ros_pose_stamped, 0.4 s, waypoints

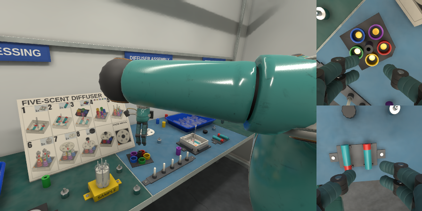R 411 -320 122, 0 -5 -100, -2 -100 5, 32, tips 0 -27 146, 12 22 147, -12 22 147. L 523 173 95, -5 2 -100, 69 -72 -5, 33, tips 0 28 146, 12 -21 147, -12 -21 147. Base. Camera 17 524 436, 73 -62 -28, -63 -77 5
right_pose: {position: {x: 0.4115, y: -0.3197, z: 0.1216}, orientation: {x: 1.000, y: -0.011, z: 0.001, w: 0.025}}
right_gripper: {position: 0.0325}
right_thumb: {thumb_x: 0.0000, thumb_y: -0.0274, thumb_z: 0.1459}
right_index: {index_x: 0.0115, index_y: 0.0222, index_z: 0.1469}
right_middle: {middle_x: -0.0115, middle_y: 0.0222, middle_z: 0.1469}
left_pose: {position: {x: 0.5233, y: 0.1734, z: 0.0952}, orientation: {x: -0.928, y: -0.373, z: 0.017, w: 0.019}}
left_gripper: {position: 0.0328}
left_thumb: {thumb_x: 0.0000, thumb_y: 0.0284, thumb_z: 0.1462}
left_index: {index_x: 0.0115, index_y: -0.0215, index_z: 0.1470}
left_middle: {middle_x: -0.0115, middle_y: -0.0215, middle_z: 0.1470}
base: {forward: 0.0000, left: 0.0000, turn_left: 0.000}

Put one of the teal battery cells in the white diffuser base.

right_pose: {position: {x: 0.4195, y: -0.3201, z: 0.1002}, orientation: {x: 0.999, y: -0.015, z: -0.001, w: 0.031}}
right_gripper: {position: 0.0271}
right_thumb: {thumb_x: 0.0000, thumb_y: -0.0229, thumb_z: 0.1456}
right_index: {index_x: 0.0115, index_y: 0.0212, index_z: 0.1469}
right_middle: {middle_x: -0.0115, middle_y: 0.0212, middle_z: 0.1469}
left_pose: {position: {x: 0.5284, y: 0.1840, z: 0.0804}, orientation: {x: -0.925, y: -0.379, z: 0.012, w: 0.022}}
left_gripper: {position: 0.0167}
left_thumb: {thumb_x: 0.0000, thumb_y: 0.0157, thumb_z: 0.1430}
left_index: {index_x: 0.0115, index_y: -0.0135, index_z: 0.1451}
left_middle: {middle_x: -0.0115, middle_y: -0.0135, middle_z: 0.1451}
base: {forward: -0.0001, left: 0.0002, turn_left: 0.000}
